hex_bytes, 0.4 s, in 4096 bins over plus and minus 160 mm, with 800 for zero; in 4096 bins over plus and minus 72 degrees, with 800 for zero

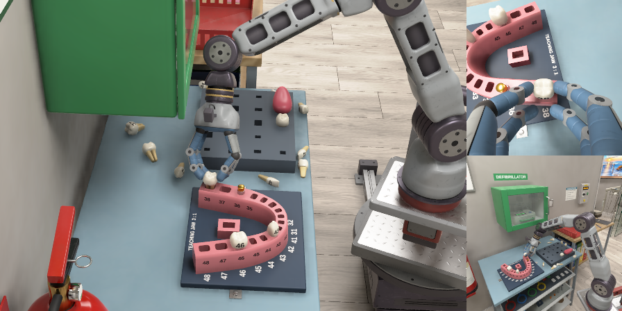R -17 1020 1288, -7 83 -56, -98 5 20, 24, tips 18 -21 146, 18 20 146, -18 15 145, -18 -17 146. Base. Camera 1100, 2 60 80, 100 -3 0

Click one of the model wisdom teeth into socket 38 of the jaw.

7D680383D800800800F128008B87B480070C79080070F78D8008EB790800800800
